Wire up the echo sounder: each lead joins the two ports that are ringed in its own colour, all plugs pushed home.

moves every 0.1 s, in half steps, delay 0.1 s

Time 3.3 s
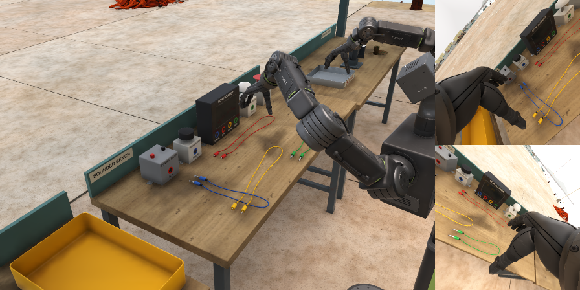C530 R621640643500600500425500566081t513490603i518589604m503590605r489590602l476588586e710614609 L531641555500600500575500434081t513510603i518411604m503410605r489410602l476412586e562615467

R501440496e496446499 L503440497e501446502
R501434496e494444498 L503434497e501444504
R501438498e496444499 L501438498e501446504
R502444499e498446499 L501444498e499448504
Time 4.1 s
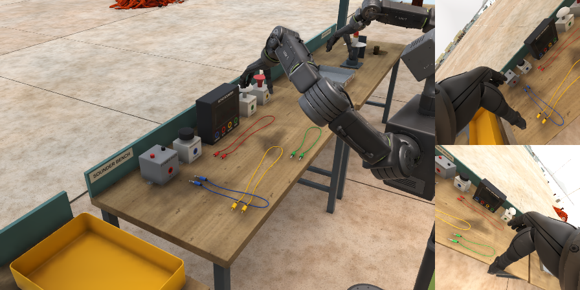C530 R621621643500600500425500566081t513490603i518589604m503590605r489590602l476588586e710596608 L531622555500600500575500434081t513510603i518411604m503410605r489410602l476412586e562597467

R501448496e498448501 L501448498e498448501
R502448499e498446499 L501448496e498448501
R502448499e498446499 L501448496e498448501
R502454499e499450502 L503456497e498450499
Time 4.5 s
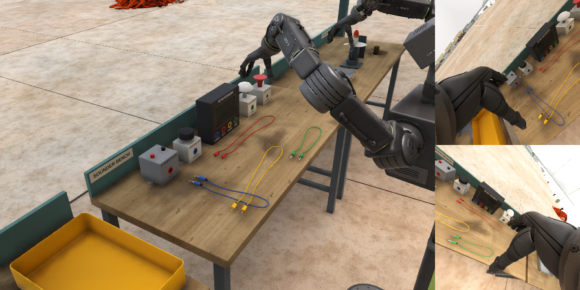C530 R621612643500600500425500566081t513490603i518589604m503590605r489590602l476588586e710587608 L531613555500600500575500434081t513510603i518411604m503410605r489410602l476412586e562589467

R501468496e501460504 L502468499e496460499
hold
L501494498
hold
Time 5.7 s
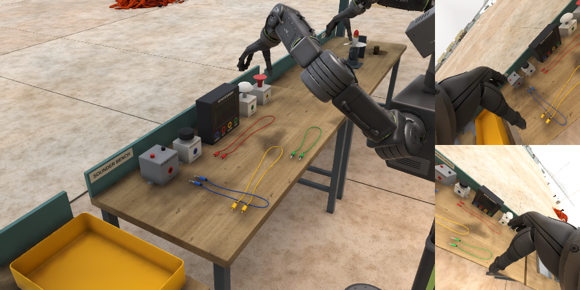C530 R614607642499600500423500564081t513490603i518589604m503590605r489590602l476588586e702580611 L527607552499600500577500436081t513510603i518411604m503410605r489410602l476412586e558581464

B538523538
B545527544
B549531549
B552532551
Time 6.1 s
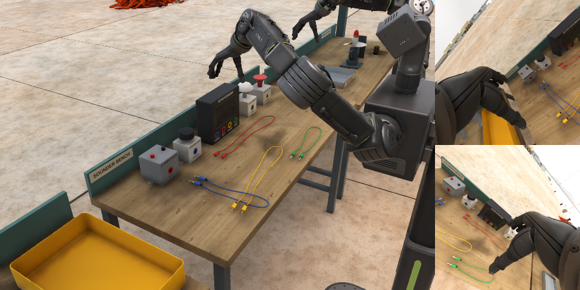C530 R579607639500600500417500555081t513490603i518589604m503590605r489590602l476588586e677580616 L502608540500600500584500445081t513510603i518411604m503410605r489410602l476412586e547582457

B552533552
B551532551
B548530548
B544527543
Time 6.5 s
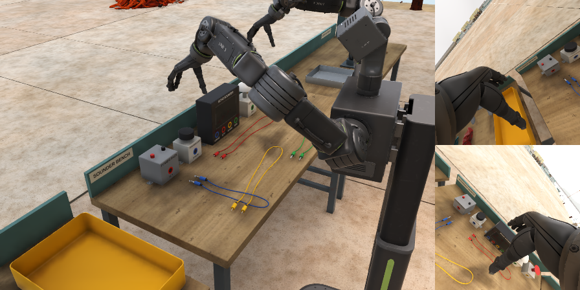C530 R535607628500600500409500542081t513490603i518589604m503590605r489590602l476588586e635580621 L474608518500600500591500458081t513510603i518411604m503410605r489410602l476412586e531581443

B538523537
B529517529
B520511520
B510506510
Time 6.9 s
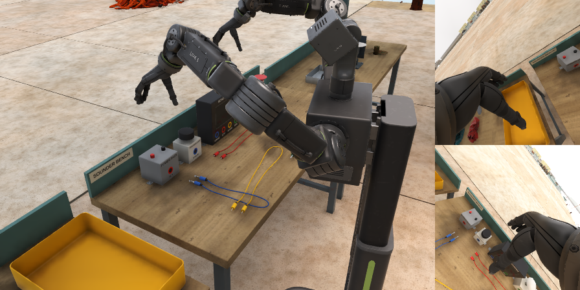C530 R505607616501600500405500532081t513490603i518589604m503590605r489590602l476588586e604580620 L456608500501600500595500468081t513510603i518411604m503410605r489410602l476412586e520581431

hold
hold
hold
hold
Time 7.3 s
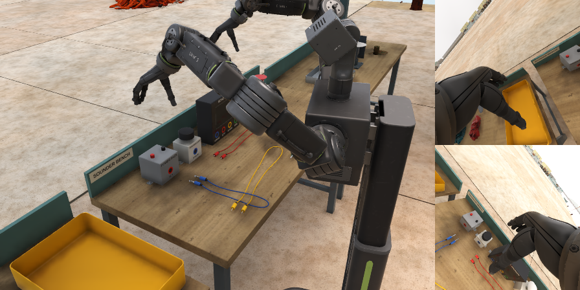C530 R505607615500600500405500531081t513490603i518589604m503590605r489590602l476588586e600580619 L456607499500600500595500469081t513510603i518411604m503410605r489410602l476412586e518581429

hold
hold
hold
hold
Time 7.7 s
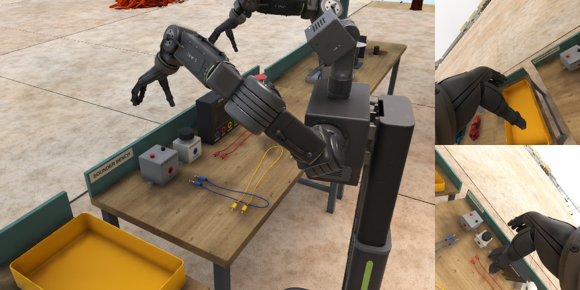C530 R503607615500600500405500531081t513490603i518589604m503590605r489590602l476588586e599580619 L455608499500600500595500469081t513510603i518411604m503410605r489410602l476412586e518581430

hold
hold
hold
hold
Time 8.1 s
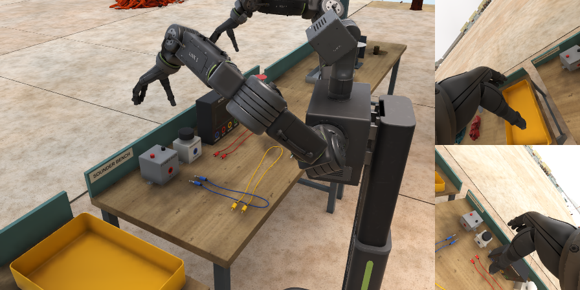C530 R504607615500600500405500531081t513490603i518589604m503590605r489590602l476588586e599580619 L456608499500600500595500469081t513510603i518411604m503410605r489410602l476412586e518581430

Rm500498500
Ri498500500m500484499r500491501l500498501
Ri496500500m500463488r500464495l502480506
Ri496500500m501454468r502447473l505455497
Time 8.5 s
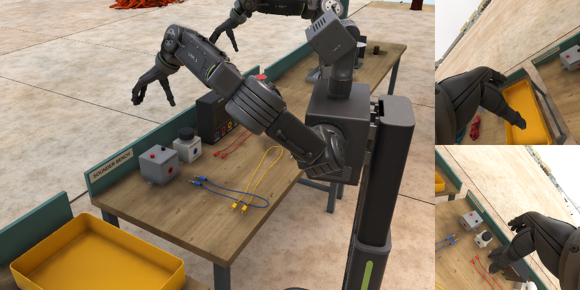C530 R504607615500600500405500531081t513490603i517589604m503579605r489584603l476586587e599580619 L455608499500600500595500469081t513510603i518411604m503410605r489410602l476412586e518581430

Ri497500500m502465463r502457456l506449473
Rm501485474l503469461
Rr501497482l502490471
Rm500499495l500500487
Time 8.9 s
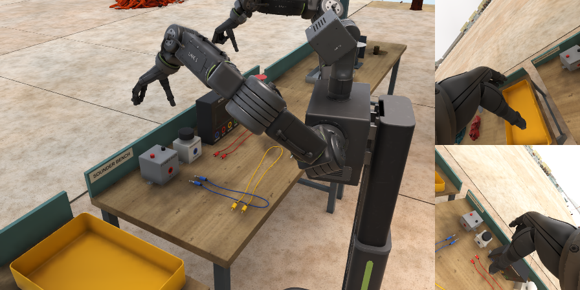C530 R504607615500600500405500531061t513490603i513589604m505537567r491533561l482532558e599580619 L455608499500600500595500469081t513510603i518411604m503410605r489410602l476412586e518581430

Rm500500496r500501496l501500495
R503500497498500501500
R500504494489504503500r500500498
R496514486476510505500r500500499
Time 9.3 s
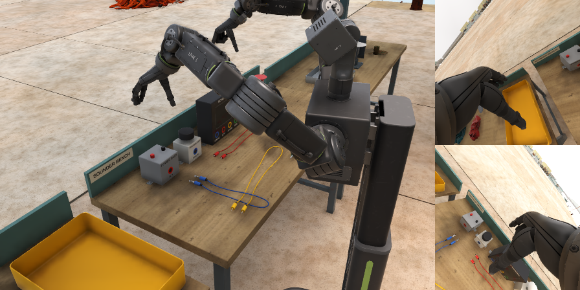C530 R504607615500600499405500532061t513489603i513589604m505537563r492534556l482533550e599580619 L455608499500600500595500469081t513510603i518411604m503410605r489410602l476412586e518581430

R491522474456518508500
R487530465435528510500
R484532456411538511500
R481530453391548509500e506546535
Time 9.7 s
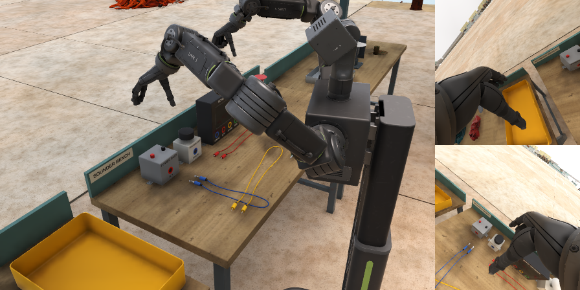C530 R501611610493596472409506542061t513489603i513589604m505537563r492534556l482533550e599583622 L455608499500600500595500469081t513510603i518411604m503410605r489410602l476412586e518581430

R476524453370560503500
R474514461349570495500
R471506477332578484500
R471502500314584472500
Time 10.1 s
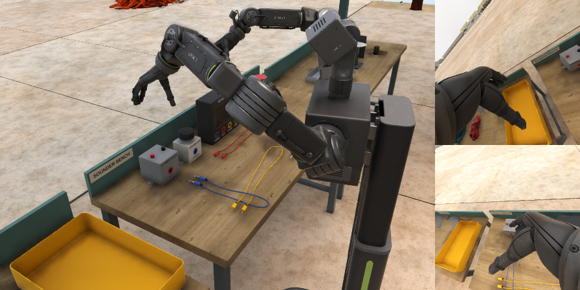C530 R496614600471551419427544553061t513489603i513589604m505537563r492534556l482533550e601592628 L455608499500600500595500469081t513510603i518411604m503410605r489410602l476412586e518581430

R473506529299588459500
R474520559287588445500
R481544584277584436500e530604532
R489576601271580428500e532610526
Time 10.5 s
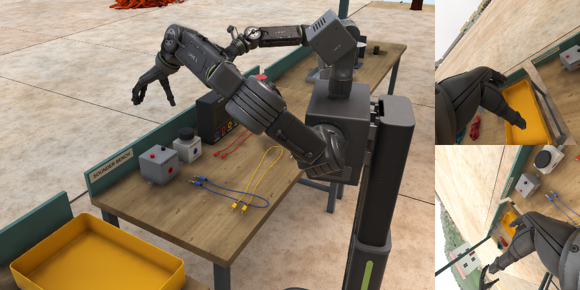C530 R490612607430466438462592493061t513489603i513589604m505537563r492534556l482533550e605606635 L455608499500600500595500469081t513510603i518411604m503410605r489410602l476412586e518581430

R500612604266574425500e534612518
R515644598264570424500e537608509
R529670584267568427500
R544686571272572431500
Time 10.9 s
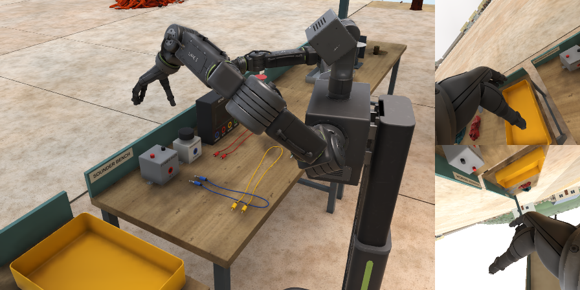C530 R488632627406482528468528409061t513489603i513589604m505537563r492534556l482533550e611625639 L455608499500600500595500469081t513510603i518411604m503410605r489410602l476412586e518581430

R555698562281578435500
R568704553295586437500e538582484
R576702539312590438500
R583692522332590440500
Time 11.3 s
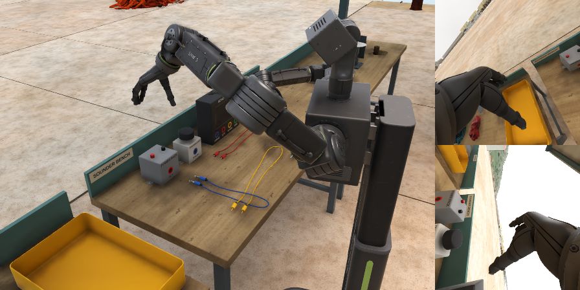C530 R498669639434567535425449458061t513489603i513589604m505537563r492534556l482533550e618642637 L455608499500600500595500469081t513510603i518411604m503410605r489410602l476412586e518581430

R584670504356586443500
R579644488380574448500
R568612476404562457500
R551582475429546466500
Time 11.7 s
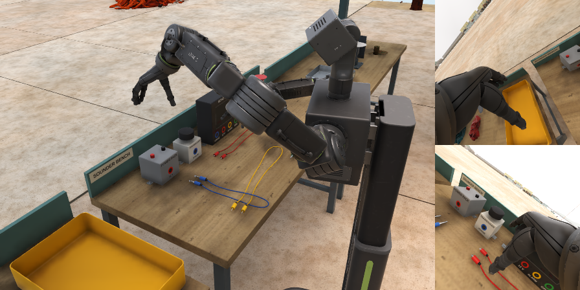C530 R513699638468594486411475537061t513489603i513589604m505537563r492534556l482533550e622653634 L455608499500600500595500469081t513510603i518411604m503410605r489410602l476412586e518581430

R535552479455530476500
R519524487477516487500
hold
R503500497
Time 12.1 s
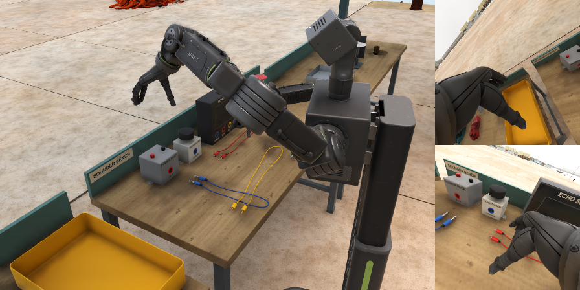C530 R519708635476591466417499556061t513489603i513589604m505537563r492534556l482533550e623657632 L455608499500600500595500469081t513510603i518411604m503410605r489410602l476412586e518581430

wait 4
R503496497
hold
hold
hold
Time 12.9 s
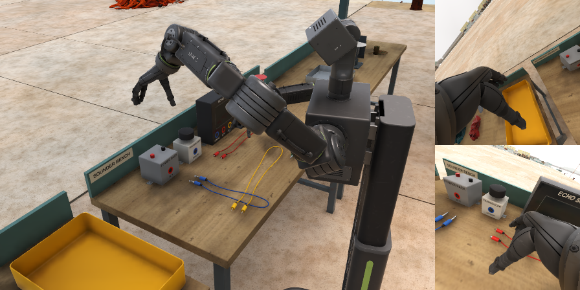C530 R519708634476591466417500556061t513489603i513589604m505537563r492534556l482533550e623657632 L455608499500600500595500469081t513510603i518411604m503410605r489410602l476412586e518581430

R500502500t500501500i500499500
R495508503t500506501i500494501
R492514506t500509499i500489497
R489518507t500512494i500485489e479502506
R487520509t500513488i500487487
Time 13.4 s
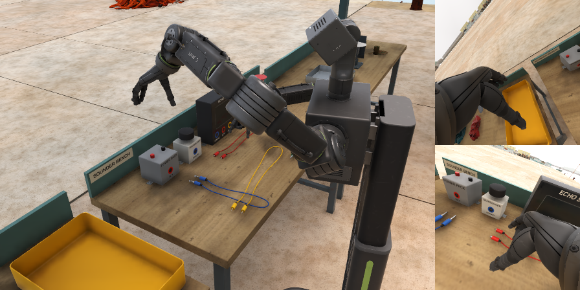C530 R518710635476591466417500556052t513495604i513582604m505537563r492534556l482533550e622657632 L455608499500600500595500469081t513510603i518411604m503410605r489410602l476412586e518581430

R487522509t500511488i500490490
R487522509t501511492i501490496
R488522507t501511497
R488520507
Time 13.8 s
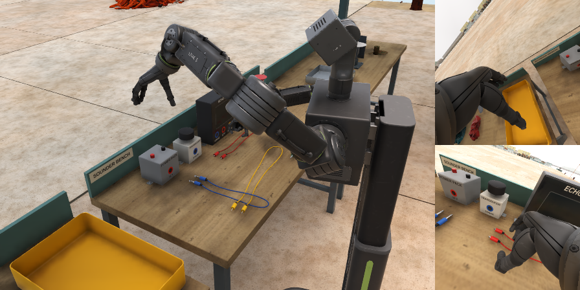C530 R516714637476591466417500556028t513511592i513565591m505537563r492534556l482533550e619659633 L455608499500600500595500469081t513510603i518411604m503410605r489410602l476412586e518581430

R488520507t500503499i501496500
R487522509
R487522509
R487522509t500502500
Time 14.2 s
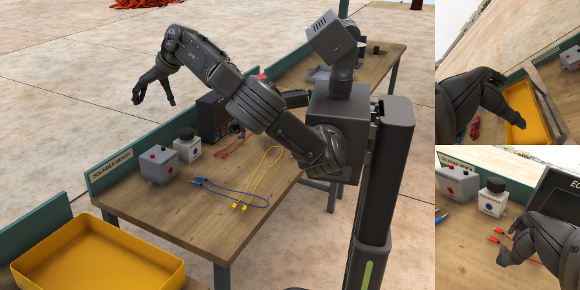C530 R513717638476591466417500556018t514518590i514559591m505537563r492534556l482533550e617663632 L455608499500600500595500469081t513510603i518411604m503410605r489410602l476412586e518581430

R488522507t500503500
R490524505t500501500i500498500
R489522507t501508498i501490497m501500498r500500498l500500498
R490524505t500501500i500498500m501500500r500500499l500500499
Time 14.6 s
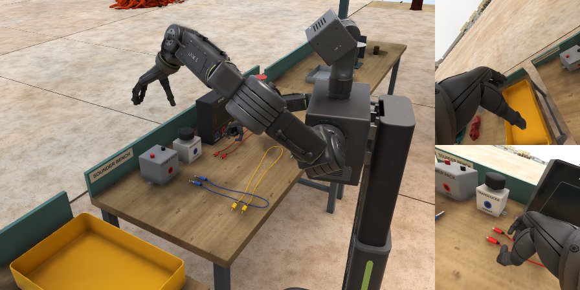C530 R511722640476591466417500556015t514520590i515558591m505537563r492534556l482533550e614668630 L455608499500600500595500469081t513510603i518411604m503410605r489410602l476412586e518581430

R489522507i499503501l500500501
R489524507m500500501r500500501l500500501
R488522507
R488522507
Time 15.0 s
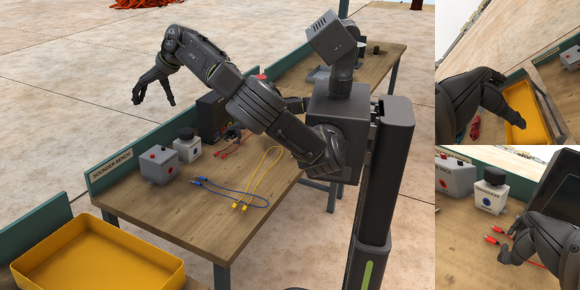C530 R509726641476591466417500556013t514521590i514557591m506537562r492534555l482533550e611671629 L455608499500600500595500469081t513510603i518411604m503410605r489410602l476412586e518581430

R488522505
R490520505
R493518504
hold
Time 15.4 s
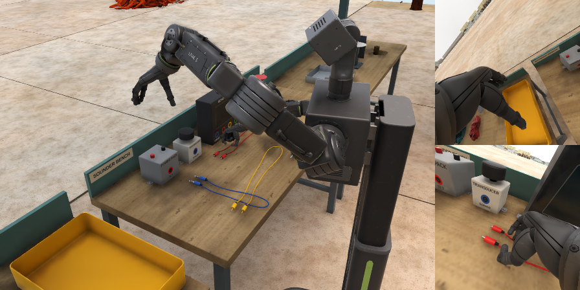C530 R507730643476591466417500556014t514521590i514558592m506537562r492534556l482533550e608674628 L455608499500600500595500469081t513510603i518411604m503410605r489410602l476412586e518581430

hold
hold
hold
R486518475500502500500
R475538457500504500500
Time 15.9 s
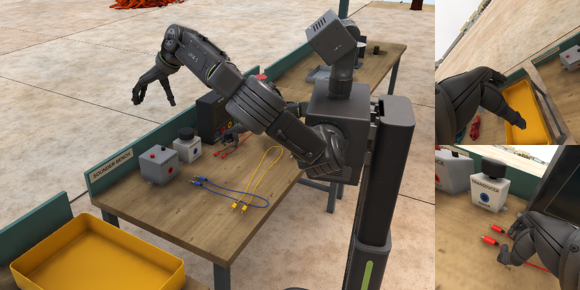C530 R506732643476591466417500556014t514521590i514558592m506537562r492534556l482533550e607675627 L455608499500600500595500469081t513510603i518411604m503410605r489410602l476412586e518581430

R475548457
R486546475
R492532493
R491520503
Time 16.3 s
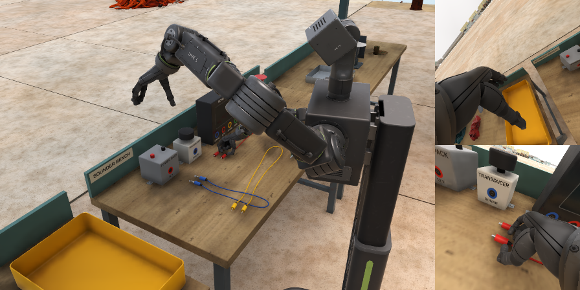C530 R502739637476591466418500558014t514521590i514558592m506537562r492534556l482533550e603681623 L455608499500600500595500469081t513510603i518411604m503410605r489410602l476412586e518581430

R492512506
R497510503
R500506500
hold
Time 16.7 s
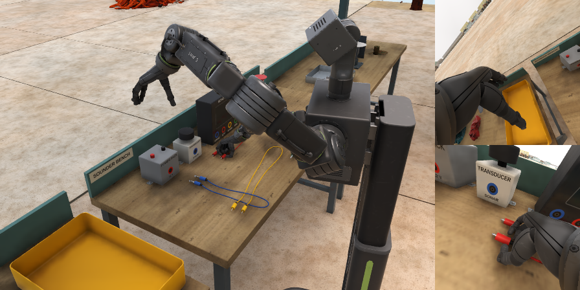C530 R501742638476591466418500558014t514521590i514558592m506537562r492534556l482533550e601683622 L455608499500600500595500469081t513510603i518411604m503410605r489410602l476412586e518581430

hold
R503498497t500502500i500497500
Rt501504500i501495500
R503496497
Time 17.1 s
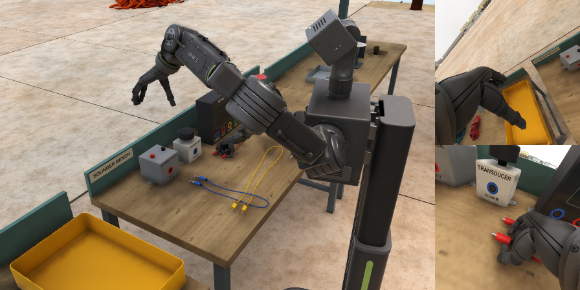C530 R501742638476591466418500558013t514521590i514557591m506537562r492534556l482533550e601683622 L455608499500600500595500469081t513510603i518411604m503410605r489410602l476412586e518581430

R502496499t501503500i501495500
Ri500495500
Rt500502500i500495500
Rt499500500i500499500
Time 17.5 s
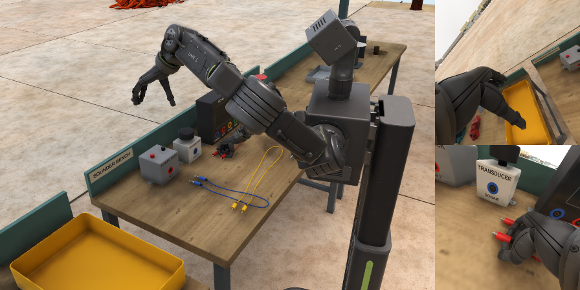C530 R501742638476591466418500558006t515525590i515551592m506537562r492534556l482533550e601683622 L455608499500600500595500469081t513510603i518411604m503410605r489410602l476412586e518581430

Rt500502499i501498498m500500499r500500499
Rt500506497i501494496m500500497r500500498l500500498
Rt501508496i501492495r500500497l501500498
R502494499i501493497m500500497l501500498
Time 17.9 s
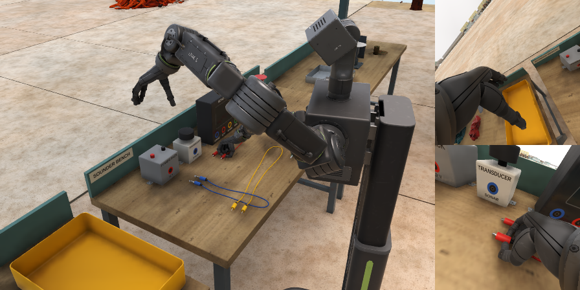C530 R501742638476591466418500558005t514526590i515549591m506537561r492534555l482533550e601683622 L455608499500600500595500469081t513510603i518411604m503410605r489410602l476412586e518581430

R502488499t501509497i501492497m500500497r500500498l501500498
R502478499r500500498
R501470498m500500497r500500498l500500498
R501462498r500500498l500500498
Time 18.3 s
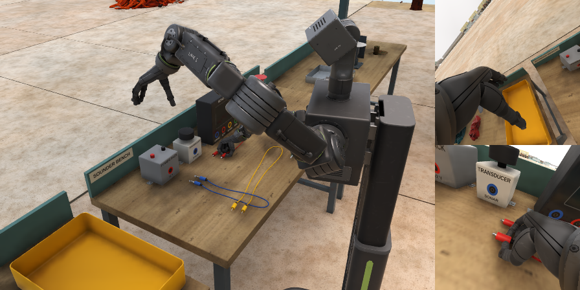C530 R501740638476591466418500558004t514527590i515549591m506537557r492533552l483533547e602682623 L455608499500600500595500469081t513510603i518411604m503410605r489410602l476412586e518581430

R502460499
R502470499i502491496m500500498r500500498l500501498
hold
hold
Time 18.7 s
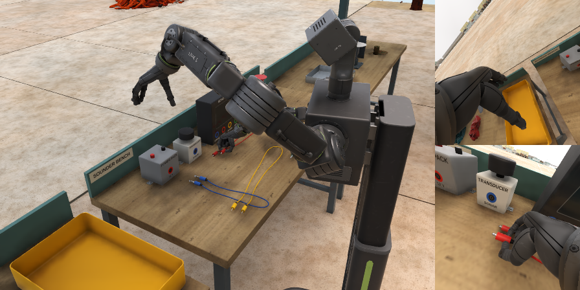C530 R501735638476591466418500558004t514527590i515549591m506537555r492533550l482533545e603680624 L455608499500600500595500469081t513510603i518411604m503410605r489410602l476412586e518581430

R501496498m500501498r500501499l500501499
hold
hold
R509478513
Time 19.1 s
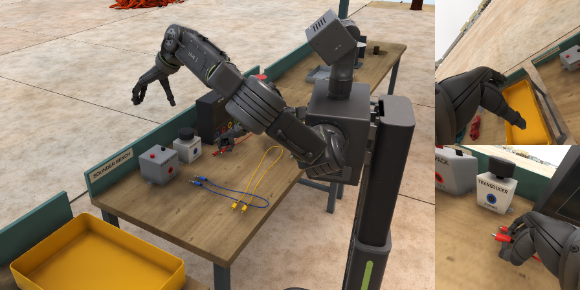C530 R501734638476591466418500558004t514527590i516549592m506538553r492534548l482534543e603680624 L455608499500600500595500469081t513510603i518411604m503410605r489410602l476412586e518581430

R518462530500502500500t502509496r499501499l500501499
R525458543497516495500
R528470548492532491500
R526482552489548488500
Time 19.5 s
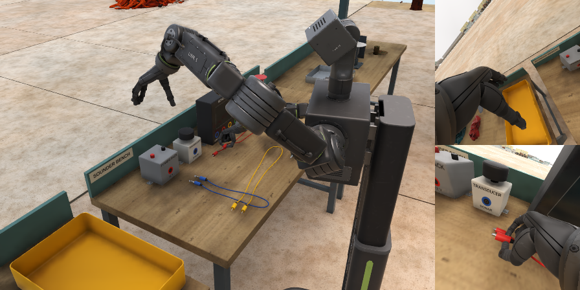C530 R503730642476591466420501560004t515527590i516549592m506538552r491535547l482535543e605677626 L455608499500600500595500469081t513510603i518411604m503410605r489410602l476412586e518581430

R526488554487558486500
R526494554486564485500
R525496555483566487500
R525500557480566490500
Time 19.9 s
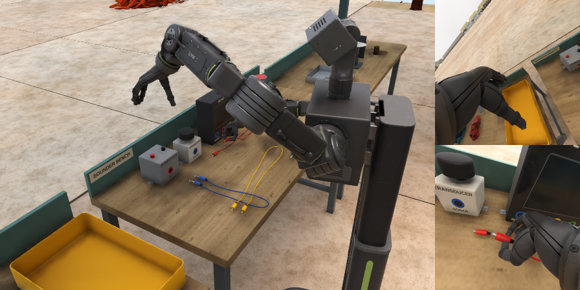C530 R507727651472590468442511581004t515527590i516549592m506538552r491535547l482535543e606676627 L455608499500600500595500469081t513510603i518411604m503410605r489410602l476412586e518581430

R524502559479566492500
R522506561481566492500e472508496
R520508558481568494500
R517510557480568496500
